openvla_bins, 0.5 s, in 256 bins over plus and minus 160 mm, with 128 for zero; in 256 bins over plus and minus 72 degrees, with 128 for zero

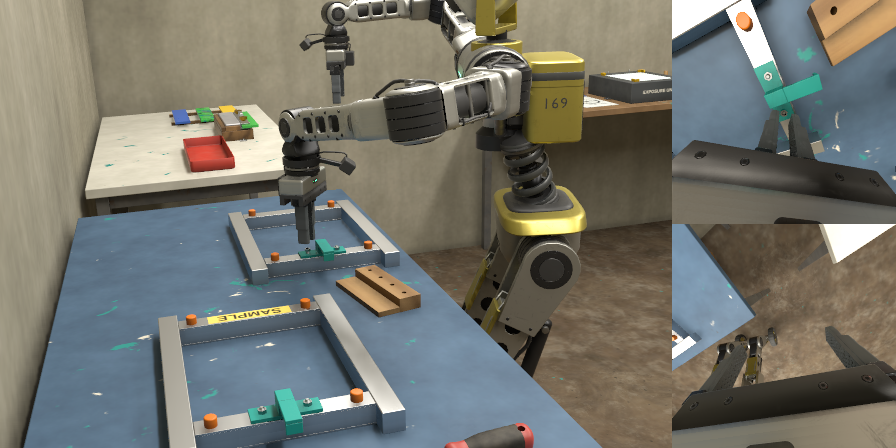R 7 -339 2045, 5 95 31, 9 -31 95, 110. L -55 21 1453, 5 95 31, -36 30 -88, 15. Base. Camera 533, -5 -95 -31

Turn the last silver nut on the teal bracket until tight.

128 128 128 128 128 128 255 129 141 132 123 30 96 35 128 128 128
